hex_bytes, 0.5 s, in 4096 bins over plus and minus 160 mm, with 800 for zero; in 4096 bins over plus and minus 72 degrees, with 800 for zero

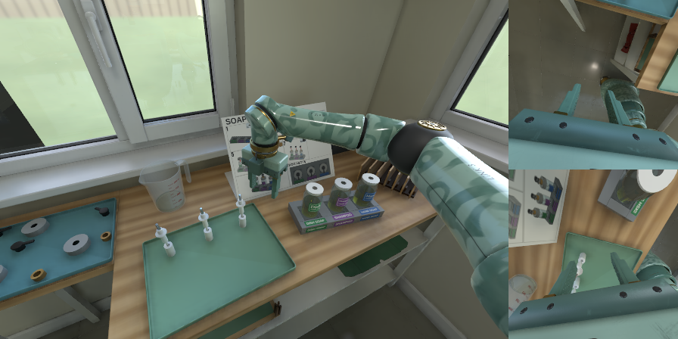R 26 396 436, 1 100 0, 81 -1 -59, 63. L -495 325 34, -1 100 0, 91 1 40, 46. Base. Head -24 37. Camera 551, 0 60 80, 100 0 0

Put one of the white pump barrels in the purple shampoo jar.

60360D81B8028009236E7800800800800800800953800800800800800
